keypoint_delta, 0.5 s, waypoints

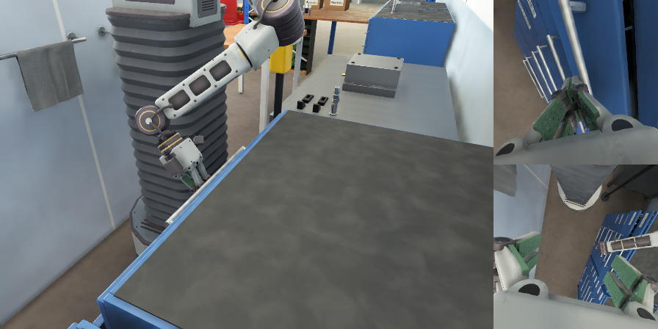R -388 -61 905, 0 100 0, 91 0 -42, 112. L -91 513 685, 58 77 -27, 70 -64 -32, 0. Camera 565, 1 52 85, 100 -1 0

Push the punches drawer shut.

R500500500500500500500500500 L518501491503497501504497501
